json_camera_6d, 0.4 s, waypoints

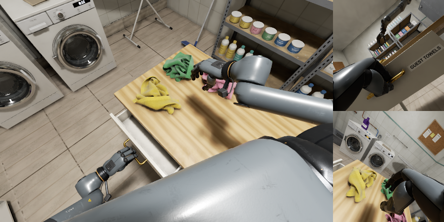R 133 -114 618, -13 34 93, -59 -79 20, 40, tips 17 19 124, 26 75 125, 6 75 125, -15 75 121. L -157 218 758, 55 -10 83, -48 77 42, 1, tips 16 -39 123, 24 -56 124, 6 -56 124, -14 -58 121. Base. Head -22 60. Camera 1483, 0 -50 -87
{"right": {"position": [0.133, -0.114, 0.618], "rotation": [-0.800, 0.519, -0.302, -0.585, -0.785, 0.203], "gripper": 0.040, "thumb": [0.017, 0.019, 0.124], "index": [0.026, 0.075, 0.125], "middle": [0.006, 0.075, 0.125], "ring": [-0.015, 0.075, 0.121]}, "left": {"position": [-0.157, 0.218, 0.758], "rotation": [0.682, 0.629, -0.374, -0.482, 0.771, 0.417], "gripper": 0.001, "thumb": [0.016, -0.039, 0.123], "index": [0.024, -0.056, 0.124], "middle": [0.006, -0.056, 0.124], "ring": [-0.014, -0.058, 0.121]}, "base": [0.000, 0.000, 0.000], "head": [-0.383, 1.048]}

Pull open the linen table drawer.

{"right": {"position": [0.132, -0.113, 0.617], "rotation": [-0.800, 0.519, -0.300, -0.585, -0.785, 0.202], "gripper": 0.040, "thumb": [0.017, 0.018, 0.124], "index": [0.026, 0.075, 0.125], "middle": [0.006, 0.075, 0.125], "ring": [-0.015, 0.075, 0.121]}, "left": {"position": [-0.258, 0.300, 0.707], "rotation": [0.681, 0.626, -0.380, -0.482, 0.774, 0.411], "gripper": 0.001, "thumb": [0.021, -0.066, 0.110], "index": [0.023, -0.041, 0.118], "middle": [0.006, -0.048, 0.121], "ring": [-0.014, -0.053, 0.119]}, "base": [0.000, 0.000, 0.000], "head": [-0.382, 1.047]}
